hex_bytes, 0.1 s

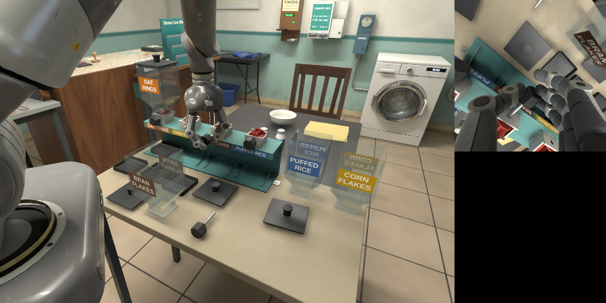R -62 350 710, 2 100 0, -98 2 -17, 16, tips 0 -20 175, 30 14 176, 0 19 177, -30 21 178. Base. Camera 512, 0 48 88, 100 0 0

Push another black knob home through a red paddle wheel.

7E57E6800800800800FE5800800800800800800800800800800800800800800800
